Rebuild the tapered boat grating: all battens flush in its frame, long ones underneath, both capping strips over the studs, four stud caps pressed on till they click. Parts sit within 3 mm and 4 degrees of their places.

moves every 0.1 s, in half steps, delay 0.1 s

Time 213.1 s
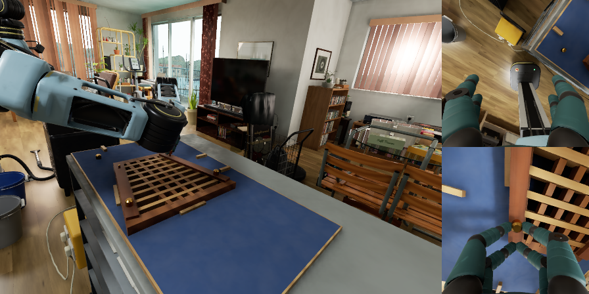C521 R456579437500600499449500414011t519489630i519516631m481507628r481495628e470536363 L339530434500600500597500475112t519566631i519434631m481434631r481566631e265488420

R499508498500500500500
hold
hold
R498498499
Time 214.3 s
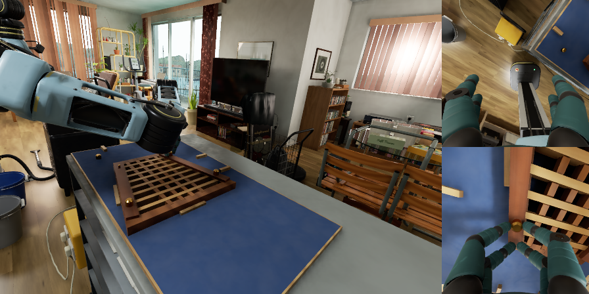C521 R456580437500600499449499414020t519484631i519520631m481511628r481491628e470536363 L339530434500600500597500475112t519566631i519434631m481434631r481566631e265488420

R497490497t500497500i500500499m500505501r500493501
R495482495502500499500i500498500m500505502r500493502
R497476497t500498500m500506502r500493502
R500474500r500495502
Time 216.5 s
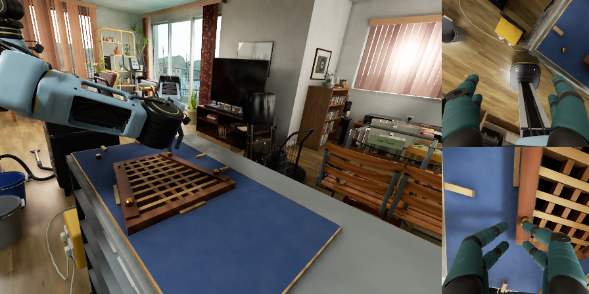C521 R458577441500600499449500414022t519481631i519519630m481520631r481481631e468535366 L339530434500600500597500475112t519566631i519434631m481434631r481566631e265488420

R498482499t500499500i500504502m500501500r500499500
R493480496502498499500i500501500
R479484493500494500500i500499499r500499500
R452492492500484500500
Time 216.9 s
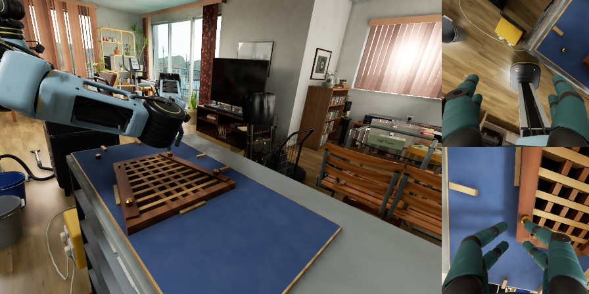C521 R458575441500600500450500413026t519480631i519522632m481520631r481480631e469534366 L339530434500600500597500475112t519566631i519434631m481434631r481566631e265488420

R423496490500476500500
R397498487500466500500
R379498484500462500500e486502523
R370498482500458500500e481500530
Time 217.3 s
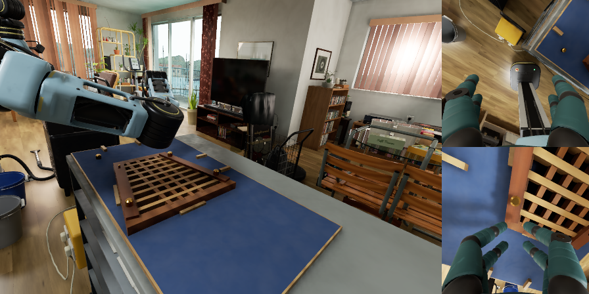C521 R445574439501600500463500407024t519480631i519520631m481520631r481480631e468535367 L339530434500600500597500475112t519566631i519434631m481434631r481566631e265488420

R369498482501458502500e479490537
R369500482499456502500e472494543
R369500482499458502500e470488548
R369500482499456502500e463486554
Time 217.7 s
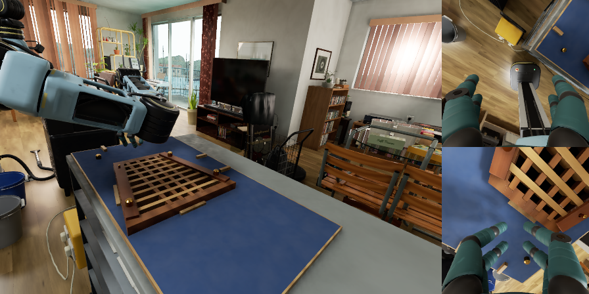C521 R423574437501600500487500401024t519480631i519520631m481520631r481480631e464535373 L339530434500600500597500475112t519566631i519434631m481434631r481566631e265488420

R369498482498458501500
R371498484500458500500
R377500482501460502500e448488554
R401502486501468502500e456486543
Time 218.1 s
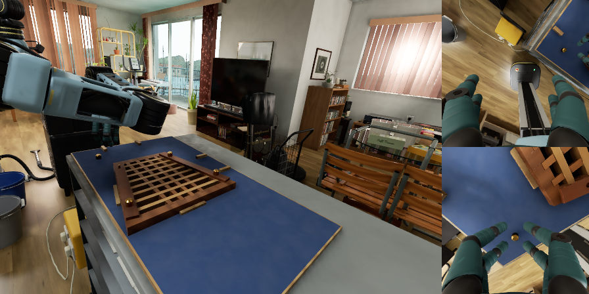C521 R401574434501600500512500401024t519480631i519520631m481520631r481480631e457533382 L339530434500600500597500475112t519566631i519434631m481434631r481566631e265488420

R430504488501476502500e465488532
R461508492
R482508495
R495506497
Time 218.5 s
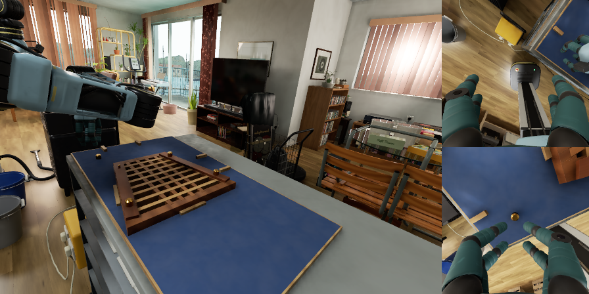C521 R389576432500600500525500403024t519480631i519520631m481520631r481480631e451532388 L339530434500600500597500475112t519566631i519434631m481434631r481566631e265488420

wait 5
R501500498
hold
R501500498
hold
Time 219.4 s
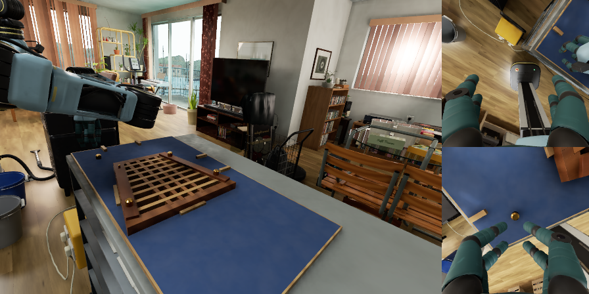C521 R389576432500600500525500403024t519480631i519520631m481520631r481480631e451532388 L339530434500600500597500475112t519566631i519434631m481434631r481566631e265488420

hold
R499506498
R499516498
R499530498
R501540498
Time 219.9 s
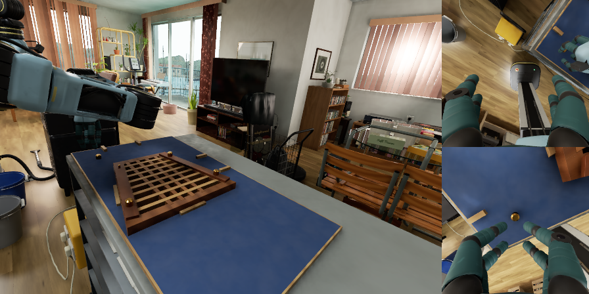C521 R389578432500600500525500403024t519480631i519520631m481520631r481480631e451532388 L339530434500600500597500475112t519566631i519434631m481434631r481566631e265488420

R501546498
R501548498
R501540498
R499532498
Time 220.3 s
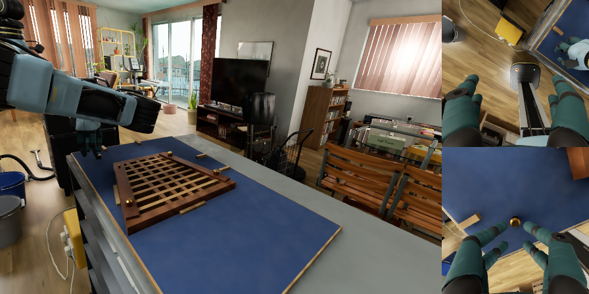C521 R389586432500600500525500403024t519480631i519520631m481520631r481480631e450535387 L339530434500600500597500475112t519566631i519434631m481434631r481566631e265488420

R499518498
hold
hold
hold
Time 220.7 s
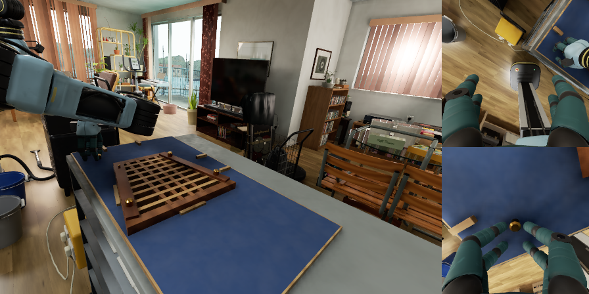C521 R389589432500600500525500403024t519480631i519520631m481520631r481480631e450537386 L339530434500600500597500475112t519566631i519434631m481434631r481566631e265488420

Rt500505500i500495500m500495500r500505500
hold
Rt500505500i500495500
Rt500505500i500495500m500495500r500505500
Rt499500500i500498500m500495500r500505500
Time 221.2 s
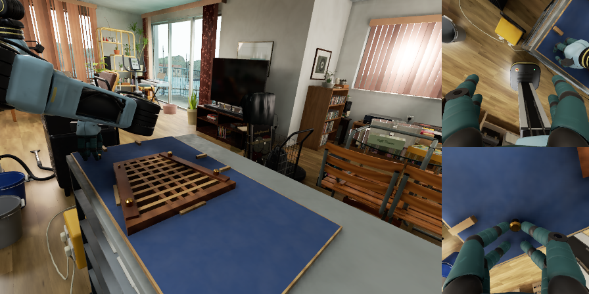C521 R389589432500600500525500403015t519484631i519516631m481516631r481484631e450537386 L339530434500600500597500475112t519566631i519434631m481434631r481566631e265488420

Rt500501500m500499500r500501500
Rt500505498i500492497m500495498r500505498
Rt500509497i500487495m500491496r500509496
Rt500510496i500485494m500488495r500512495
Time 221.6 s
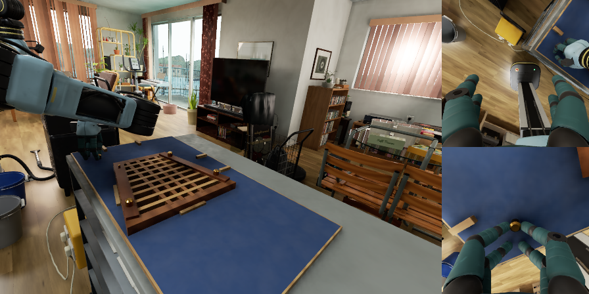C521 R389589432500600500525500403013t518486631i519515631m481511630r481489630e450537386 L339530434500600500597500475112t519566631i519434631m481434631r481566631e265488420

hold
R501494498t500510496i500484494m500493497r500507497
R501486498
R501474498
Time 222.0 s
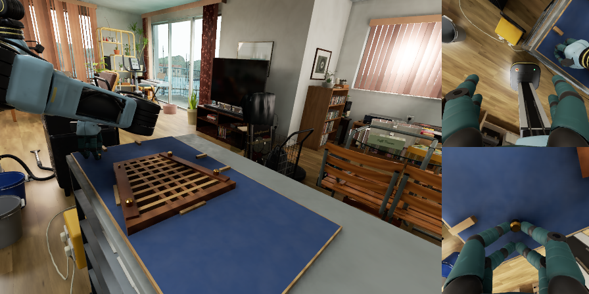C521 R389588432500600500525500403012t518487631i519515631m481506628r481494628e450537386 L339530434500600500597500475112t519566631i519434631m481434631r481566631e265488420

R499460498
R506450492
R518444483
R539448462
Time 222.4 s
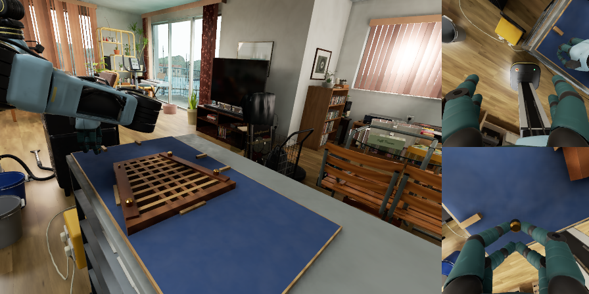C521 R390582432500600500525500403012t518487631i519514631m481506628r481494628e451535387 L339530434500600500597500475112t519566631i519434631m481434631r481566631e265488420

R561456442
R579468426
R589482417
R592492412
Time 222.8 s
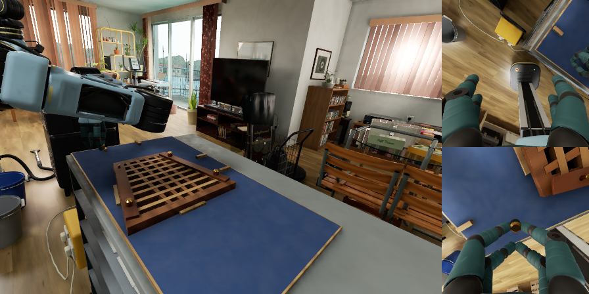C521 R400575423500600501525501403012t518487631i519515631m481506628r481494628e460532380 L339530434500600500597500475112t519566631i519434631m481434631r481566631e265488420

R594498412
R589500415
R580502422
R562504437
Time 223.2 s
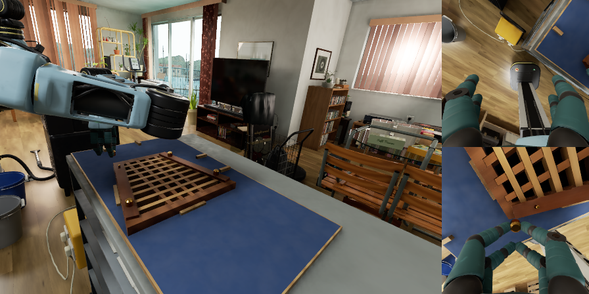C521 R417574408500600501525501403012t518487631i519515631m481506628r481494628e475527357 L339530434500600500597500475112t519566631i519434631m481434631r481566631e265488420

R540510458
R521514478498498499500
R508516492
R501514498
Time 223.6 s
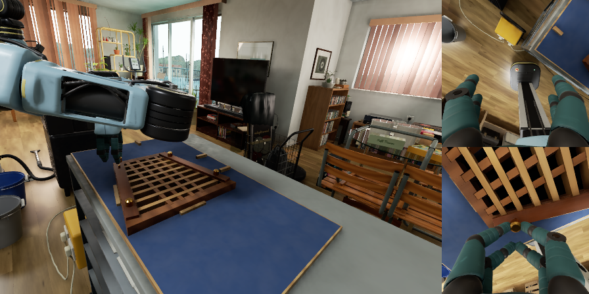C521 R422577402500600500526500403012t518487631i519515631m481506628r481494628e477526349 L339530434500600500597500475112t519566631i519434631m481434631r481566631e265488420

hold
hold
hold
hold
Rt500509497i499484493
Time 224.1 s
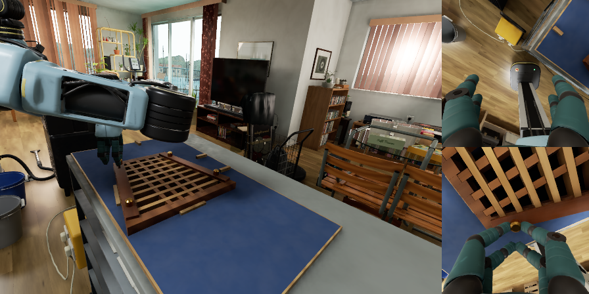C521 R423578402500600500526500403012t518487631i519515631m481506628r481494628e477526349 L339530434500600500597500475112t519566631i519434631m481434631r481566631e265488420

hold
R498498499
hold
hold
R498500499
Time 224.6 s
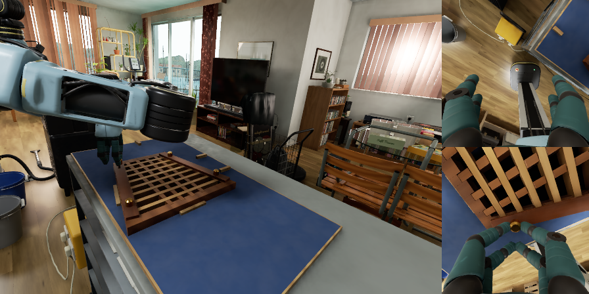C521 R422578402500600500526500403012t518486631i519514631m481506628r481494628e477526350 L339530434500600500597500475112t519566631i519434631m481434631r481566631e265488420

R496502499499500498500
hold
R498504499
R499506498
R499508498
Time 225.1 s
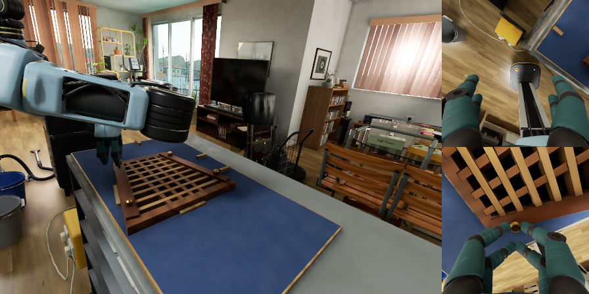C521 R422578403501600500526499403012t518486631i519514631m481506628r481494628e477527350 L339530434500600500597500475112t519566631i519434631m481434631r481566631e265488420

R499510498
R499512498
R499512498
hold
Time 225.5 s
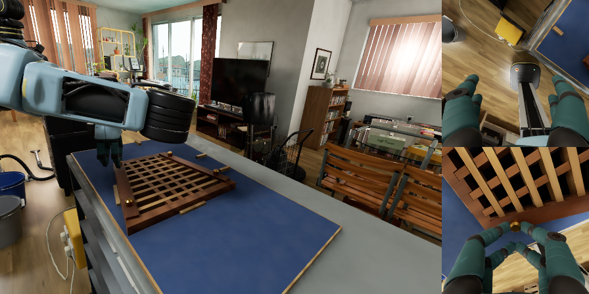C521 R422580403501600500526499403011t518486631i519514631m481506628r481494628e477527350 L339530434500600500597500475112t519566631i519434631m481434631r481566631e265488420

hold
hold
hold
R498498499t500505498i499492497m500497498r500503498
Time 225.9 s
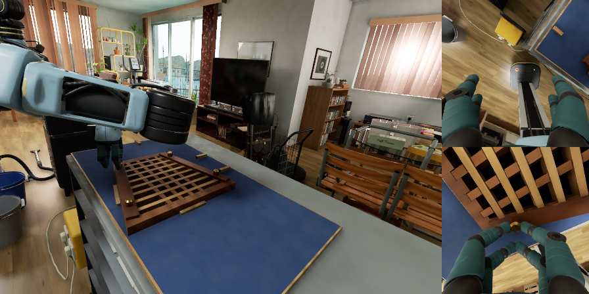C521 R422581402501600500526499403011t518486631i519514631m481506628r481494628e477527350 L339530434500600500597500475112t519566631i519434631m481434631r481566631e265488420

Rt500501500i500501500m500501500r500501500
R498496499t500498500i500502500m500502500r500498500
Rt500496500i500504500m500504500r500496500
Rt500495500i500504500m500504500r500495500
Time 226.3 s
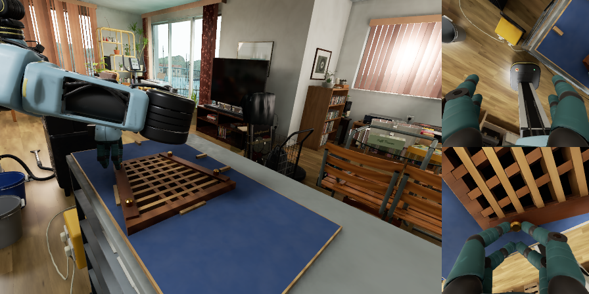C521 R422581403501600500526499403016t518485631i519517631m481508628r481493628e477527350 L339530434500600500597500475112t519566631i519434631m481434631r481566631e265488420

hold
R499492498i500501500m500506502r500493502
R499484498501500502500m500507502r500493502
R500478500r500493502
